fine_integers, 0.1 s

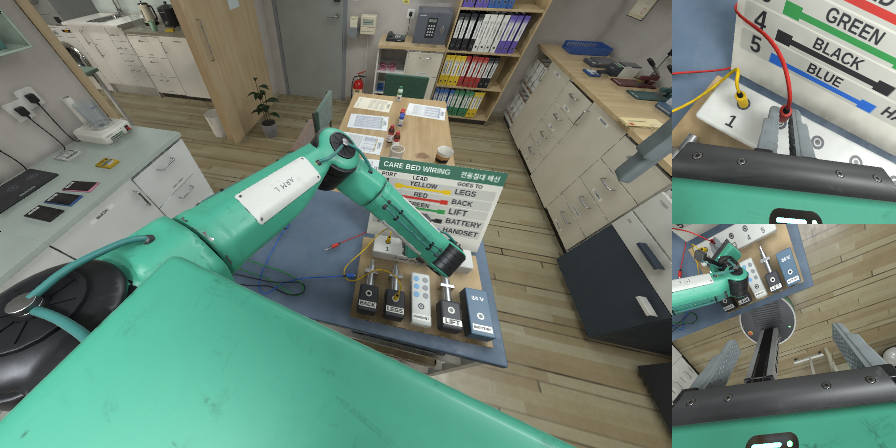R 438 -247 587, 0 0 -100, 0 -100 0, 110. L 614 -24 110, 62 39 -68, 52 -85 -1, 12. Base. Head 24 52. Camera 125 28 744, 56 25 -79, 41 -91 0
43763,-24747,58681,-31396,8,56,11000,61416,-2442,10994,-25852,-7248,-11278,1212,0,0,0,4199,9073

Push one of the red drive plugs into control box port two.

43728,-24715,58751,-31408,4,42,11000,61356,-2392,10592,-25871,-7244,-11282,7,3,0,-1,4180,9073
